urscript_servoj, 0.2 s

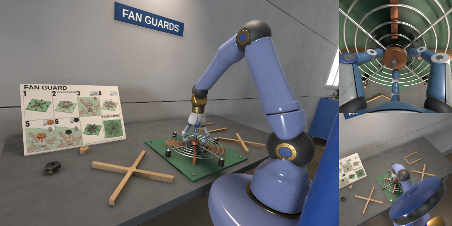R joints -11 23 -20 114 8 46 -28, 463 -53 55, -3 -4 -100, 97 25 -4, 62, tips 0 -38 141, 34 20 141, -34 20 141. Torso joints 515. Base. Camera -94 554 395, 77 -59 -25, -58 -81 10
servoj([-0.1954, 0.4091, -0.3577, 1.9829, 0.1346, 0.8006, -0.4901])
rq_move(144)
set_thumb([0.000, -0.038, 0.141])
set_index([0.034, 0.020, 0.141])
set_middle([-0.034, 0.020, 0.141])
set_torso([0.515])
set_base([0.000, 0.000, 0.0000])

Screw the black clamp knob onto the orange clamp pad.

servoj([-0.1958, 0.4077, -0.3580, 1.9821, 0.1340, 0.8027, -0.4894])
rq_move(143)
set_thumb([0.000, -0.039, 0.141])
set_index([0.034, 0.019, 0.141])
